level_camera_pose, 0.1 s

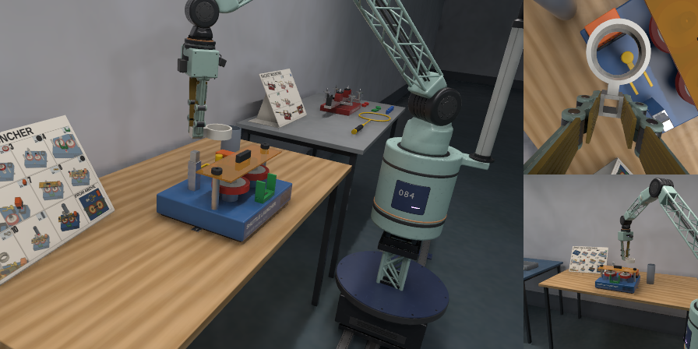R -173 346 1260, -1 100 1, 44 1 -90, 32. Base. Camera 570, 3 36 93, 100 -9 0
R457587565499600501544501410032 B500500500

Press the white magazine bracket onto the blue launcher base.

R459584552500600500569500427000
